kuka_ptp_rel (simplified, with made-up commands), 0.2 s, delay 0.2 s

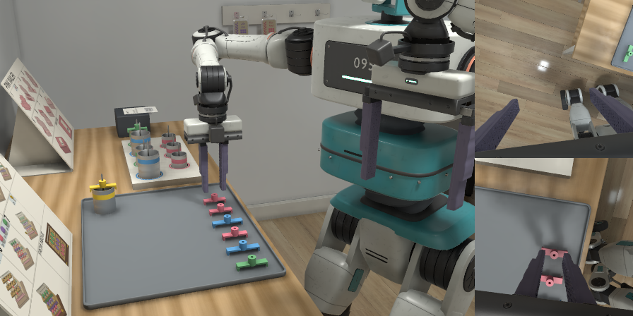R joints 78 84 -89 140 -99 84 -9, 284 -308 851, 0 0 -100, -91 41 0, 32. L joints 111 58 -83 117 -68 107 -117, 362 247 1056, 0 0 -100, 0 -100 0, 128. Torso joints 329. Base. Camera 991 607 1351, -61 -71 -35, -76 65 -1

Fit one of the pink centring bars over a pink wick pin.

R: PTP_REL {A1 -0.92, A2 -0.23, A3 -0.62, A4 -0.28, A5 -1.25, A6 -0.90, A7 0.15}
